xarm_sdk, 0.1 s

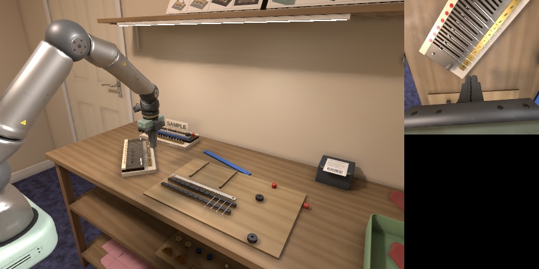R 580 -16 913, 0 0 -100, 100 4 0, 1. Base. Camera -67 -711 1343, 76 52 -38, 57 -82 0
arm.set_servo_cartesian([580.0, -16.2, 912.7, 180.0, 0.0, 92.3])
arm.set_gripper_position(4)
base.move(0.0, 0.0, 0.0)

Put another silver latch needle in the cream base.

arm.set_servo_cartesian([588.5, 46.1, 915.7, 180.0, 0.0, 109.8])
arm.set_gripper_position(0)
base.move(0.0, 0.2, 0.0)
